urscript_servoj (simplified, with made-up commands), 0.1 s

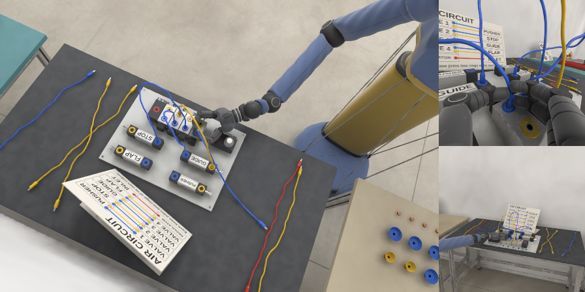R joints -17 24 9 96 27 -13 112, 664 -729 81, 81 -57 -14, -57 -82 9, 1, tips 0 -15 157, 15 5 158, -15 12 161. Torso joints 922. Base. Camera 1057 -478 1251, -32 -10 -94, -56 82 10
servoj([-0.2958, 0.4270, 0.1506, 1.6704, 0.4659, -0.2354, 1.9498])
rq_move(253)
set_thumb([0.000, -0.015, 0.157])
set_index([0.015, 0.005, 0.158])
set_middle([-0.015, 0.012, 0.161])
set_torso([0.922])
set_base([0.000, 0.000, 0.0000])

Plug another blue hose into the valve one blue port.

servoj([-0.2921, 0.4240, 0.1480, 1.6591, 0.4675, -0.2230, 1.9498])
rq_move(254)
set_thumb([0.000, 0.000, 0.148])
set_index([0.015, -0.004, 0.152])
set_middle([-0.015, -0.005, 0.152])
